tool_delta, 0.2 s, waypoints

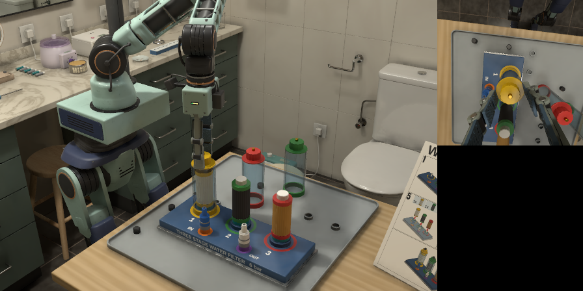R -49 597 1090, -1 100 0, 25 0 97, 54. Base. Camera 794, -1 47 88, 100 2 0

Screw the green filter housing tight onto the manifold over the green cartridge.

R500500489 B500500500
